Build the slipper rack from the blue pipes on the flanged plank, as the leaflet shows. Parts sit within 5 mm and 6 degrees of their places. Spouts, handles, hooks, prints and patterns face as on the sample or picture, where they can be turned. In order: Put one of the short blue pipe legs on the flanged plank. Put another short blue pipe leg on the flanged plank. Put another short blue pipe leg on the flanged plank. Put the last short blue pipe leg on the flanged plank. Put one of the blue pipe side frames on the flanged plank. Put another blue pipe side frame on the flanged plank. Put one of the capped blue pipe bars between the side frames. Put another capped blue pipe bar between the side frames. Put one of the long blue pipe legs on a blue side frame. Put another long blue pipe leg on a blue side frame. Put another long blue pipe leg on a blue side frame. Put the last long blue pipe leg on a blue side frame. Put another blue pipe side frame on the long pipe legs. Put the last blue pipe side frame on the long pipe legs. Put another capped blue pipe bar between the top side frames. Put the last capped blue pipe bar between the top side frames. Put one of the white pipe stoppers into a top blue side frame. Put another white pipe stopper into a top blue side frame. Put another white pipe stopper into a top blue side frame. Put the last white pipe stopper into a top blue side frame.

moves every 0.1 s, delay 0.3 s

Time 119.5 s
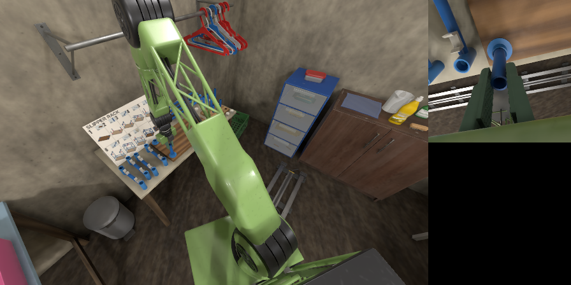C549 R437704410500600500561500579018e461531380

R499515500
R499513500
hold
R500510501
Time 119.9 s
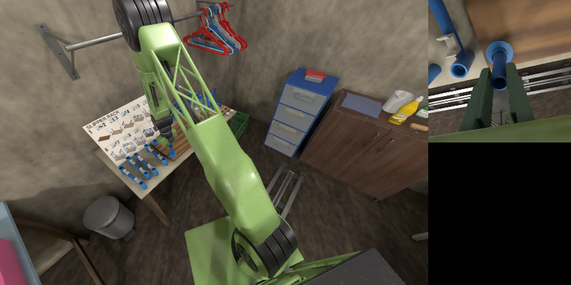C549 R437707410500600500561500579018e459534382

R500506501
R500503500
R499500500
R500499500
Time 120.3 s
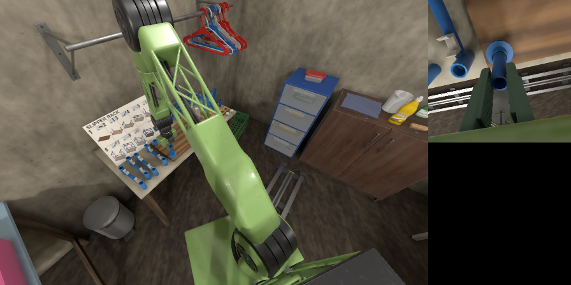C549 R437707410500600500561500579018e459534382

hold
hold
R500499500500500500520
hold
hold
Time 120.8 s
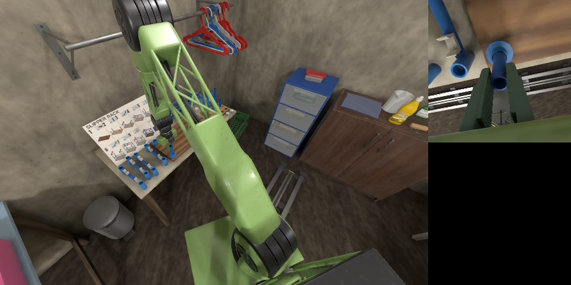C549 R438707410500600500561500579018e459534382

hold
hold
hold
R500497500
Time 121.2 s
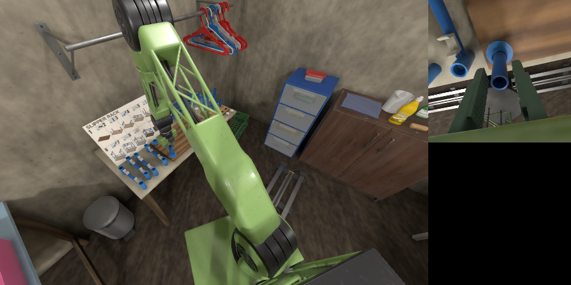C549 R437707410500600500561500579039e459534382

R500492501
R502482503
R504472506
R507467513
R512469523
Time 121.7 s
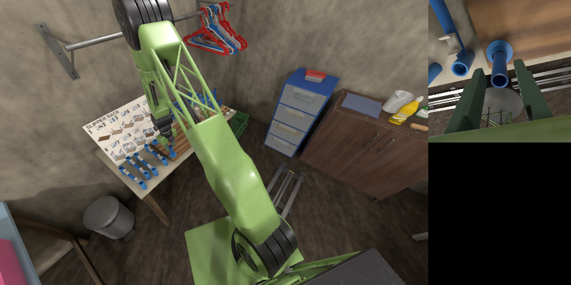C549 R438705410500600500561500579039e460532381

R518478534
R523489541
R524498545
R525505546
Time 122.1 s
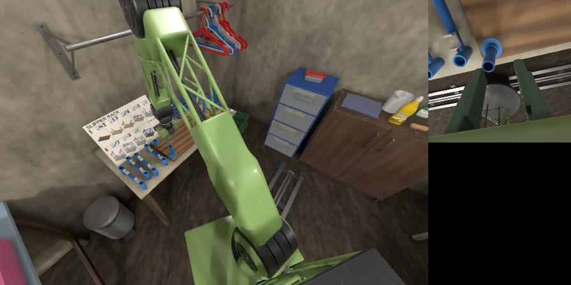C549 R441692416500600500561500579039e468524378

R525508545
R525508545
R525507545
R526507545
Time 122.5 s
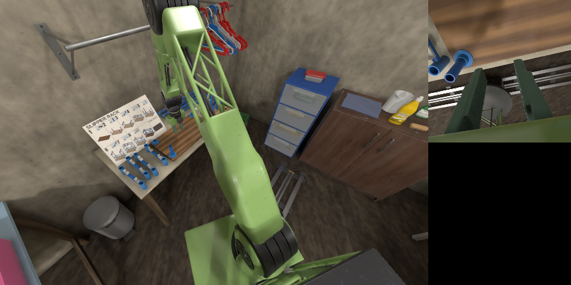C549 R451690435500600499561501579039e479526387

R526507546
R526506545
R526505545
R526505544
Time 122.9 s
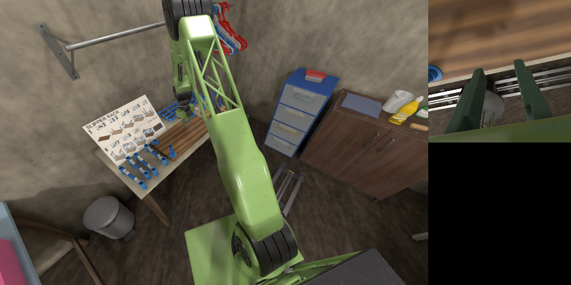C549 R462693454500600499561501579039e487533398

R526505545
R527505545
R527505545
R526504544
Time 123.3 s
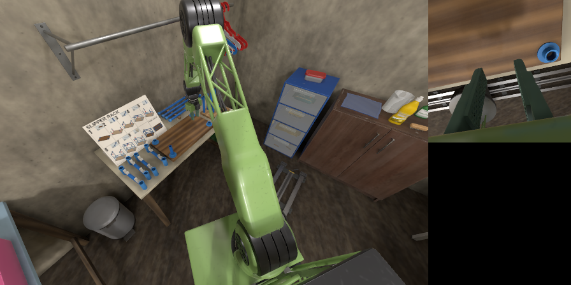C549 R473696474500600499561501579039e496541408

R525504545
R525504546
R525503546
R525503545
